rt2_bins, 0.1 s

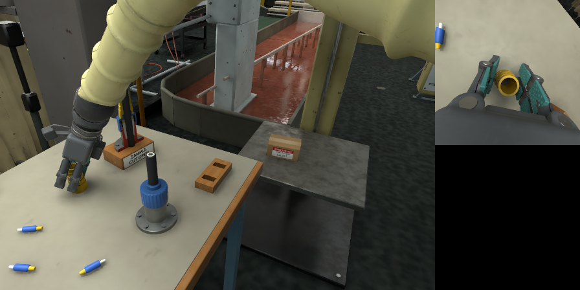R 1012 -132 37, 29 31 -90, 74 -67 1, 41. Camera 346 19 513, 60 -60 -53, -69 -72 4

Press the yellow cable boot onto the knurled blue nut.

0 128 128 130 128 128 128 183
